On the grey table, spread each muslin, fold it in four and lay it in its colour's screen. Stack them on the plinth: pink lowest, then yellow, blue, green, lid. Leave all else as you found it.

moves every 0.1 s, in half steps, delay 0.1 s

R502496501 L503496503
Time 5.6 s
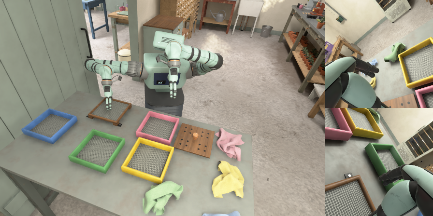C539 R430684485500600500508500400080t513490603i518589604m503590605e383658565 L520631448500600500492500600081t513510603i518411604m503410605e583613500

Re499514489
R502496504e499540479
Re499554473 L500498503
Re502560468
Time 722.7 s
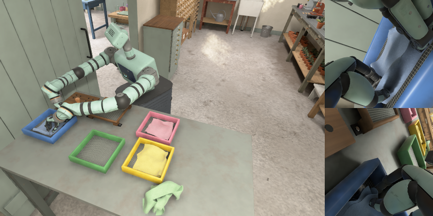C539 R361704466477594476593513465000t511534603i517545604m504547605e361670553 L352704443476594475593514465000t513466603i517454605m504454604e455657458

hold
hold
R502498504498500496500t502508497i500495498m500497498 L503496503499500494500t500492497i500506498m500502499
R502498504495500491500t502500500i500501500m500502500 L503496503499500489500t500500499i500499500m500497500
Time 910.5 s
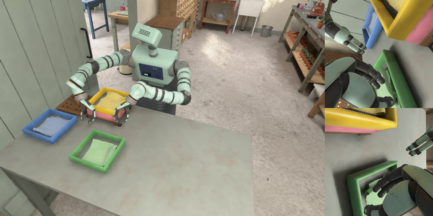C539 R405682445471584455595529494025t512520604i517558605m503558605e396647536 L454682446501589455600500501026t513480604i517441605m503441606e543666484

Le514432499
Le509432502
Le502432507
Le498440509
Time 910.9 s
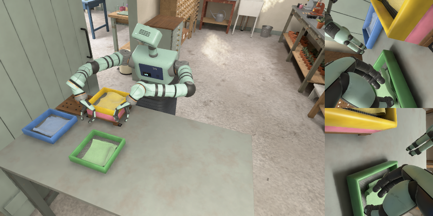C539 R405682445471584455595529494025t512520604i517558605m503558605e396647536 L454682446500589455600500501026t513480604i517441605m503441606e548650484

L503496503
hold
hold
hold
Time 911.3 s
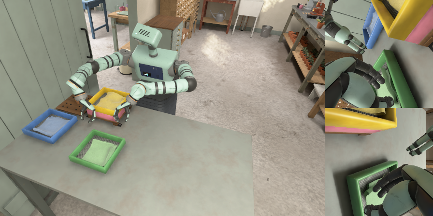C539 R405682445471584455595529494025t512520604i517558605m503558605e396647536 L455682446500589455600500501026t513480604i517441605m503441606e548642485

L500496503
B503498496
B511494484
B522487467
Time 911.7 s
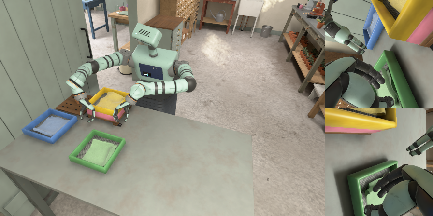C539 R401681446470584455595530492025t512520604i517558605m503558605e392647537 L451681446499589455600501499026t513480604i517441605m503441606e544642482

B532481452
B539476442
B543473436
B543473436
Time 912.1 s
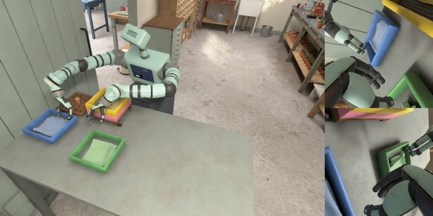C539 R365683452464585461593529478025t512520604i517558605m503558605e375648542 L414683445493589456599500485026t513480604i517441605m503441606e517642470

B539476441
R508490509 B532480452
B523486466
B512493482
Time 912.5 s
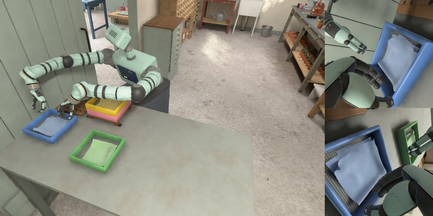C539 R326682466458585467588529463025t512520604i517558605m503558605e348647554 L373682451486589457595500469026t513480604i517441605m503441606e478642458

hold
hold
hold
hold
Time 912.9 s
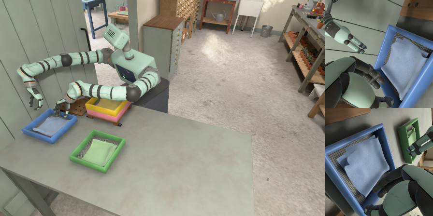C539 R323681468457584467587530462025t512520604i517558605m503558605e344647557 L370681452485589457594501467026t513480604i517441605m503441606e471642457

hold
hold
hold
hold
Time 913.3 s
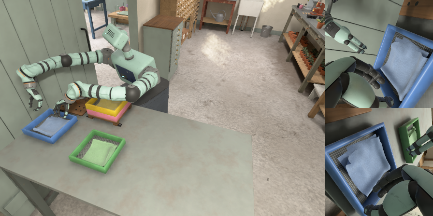C539 R323682468458584467588529462025t512520604i517558605m503558605e344647557 L369682452485589458594500467026t513480604i517441605m503441606e470642457

hold
R500508503500502500500 L500508500t500499500i500501500m500502500
R499522502 L498520499t500497500i500502500
R497532497498504499500 L495532496t501490498i500506499m500504499
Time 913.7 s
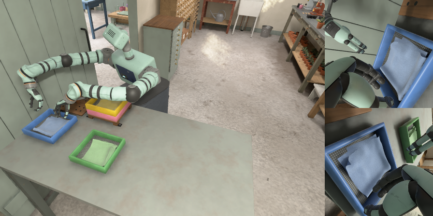C539 R322684468457585468587529461025t512520604i517558605m503558605e344649557 L369685452485589457594500467024t513479604i517442605m503443606e470643456

R495538496498506499500 L495538496t500498500i500502500m500502500
R496544499498508499500 L495542496t500501500i501500500m500500499
R496540499498506499500 L495540496i500498501m500499500
R497532500498504499500 L497532497
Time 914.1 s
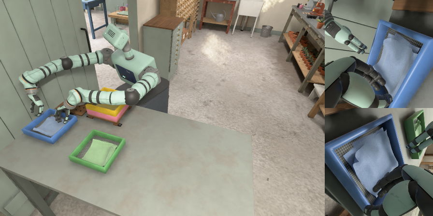C539 R321694467457585469586528457025t512520604i517558605m503558605e344654556 L367694450485589458594500467020t513476604i518444605m503444605e468649456

R499520502500504500500 L500520497
R500510503 L502508501
R503500503 L503500503
hold
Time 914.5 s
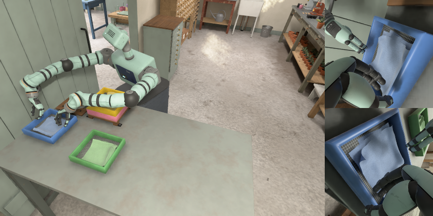C539 R320698466457585470585528455025t512520604i517558605m503558605e344656556 L367697450485589458594500467021t513477604i518443606m503444605e468651456

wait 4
R503496505
hold
hold
hold
